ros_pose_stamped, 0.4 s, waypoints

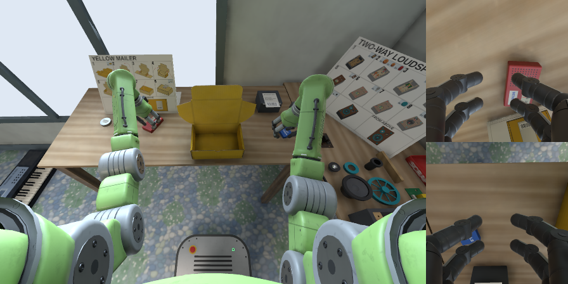R 537 -301 138, 15 1 -99, -3 100 0, 34, tips 18 -25 146, 18 25 147, -18 25 147, -18 -25 147. L 634 300 92, 14 -7 -99, 43 90 0, 34, tips 18 25 147, 18 -25 147, -18 -25 147, -18 25 146. Base. Head 0 55. Camera 95 -5 692, 58 0 -82, 0 -100 0
right_pose: {position: {x: 0.5366, y: -0.3006, z: 0.1382}, orientation: {x: -0.014, y: 0.997, z: 0.003, w: 0.077}}
right_gripper: {position: 0.0336}
right_thumb: {thumb_x: 0.0180, thumb_y: -0.0251, thumb_z: 0.1463}
right_index: {index_x: 0.0184, index_y: 0.0246, index_z: 0.1466}
right_middle: {middle_x: -0.0184, middle_y: 0.0245, middle_z: 0.1466}
right_ring: {ring_x: -0.0184, ring_y: -0.0248, ring_z: 0.1467}
left_pose: {position: {x: 0.6344, y: 0.3002, z: 0.0920}, orientation: {x: 0.220, y: 0.972, z: -0.016, w: 0.078}}
left_gripper: {position: 0.0339}
left_thumb: {thumb_x: 0.0183, thumb_y: 0.0247, thumb_z: 0.1466}
left_index: {index_x: 0.0184, index_y: -0.0252, index_z: 0.1466}
left_middle: {middle_x: -0.0184, middle_y: -0.0255, middle_z: 0.1468}
left_ring: {ring_x: -0.0184, ring_y: 0.0255, ring_z: 0.1464}
base: {forward: 0.0000, left: 0.0000, turn_left: 0.000}
head: {pan: 0.001, tilt: 0.962}

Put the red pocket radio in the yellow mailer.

right_pose: {position: {x: 0.5442, y: -0.2957, z: 0.1354}, orientation: {x: -0.014, y: 0.997, z: 0.001, w: 0.072}}
right_gripper: {position: 0.0341}
right_thumb: {thumb_x: 0.0180, thumb_y: -0.0252, thumb_z: 0.1463}
right_index: {index_x: 0.0184, index_y: 0.0248, index_z: 0.1466}
right_middle: {middle_x: -0.0184, middle_y: 0.0248, middle_z: 0.1467}
right_ring: {ring_x: -0.0184, ring_y: -0.0251, ring_z: 0.1467}
left_pose: {position: {x: 0.6412, y: 0.3052, z: 0.0852}, orientation: {x: 0.220, y: 0.973, z: -0.019, w: 0.073}}
left_gripper: {position: 0.0343}
left_index: {index_x: 0.0184, index_y: -0.0256, index_z: 0.1465}
left_middle: {middle_x: -0.0184, middle_y: -0.0259, middle_z: 0.1461}
left_ring: {ring_x: -0.0184, ring_y: 0.0253, ring_z: 0.1464}
base: {forward: 0.0530, left: 0.0233, turn_left: 0.000}
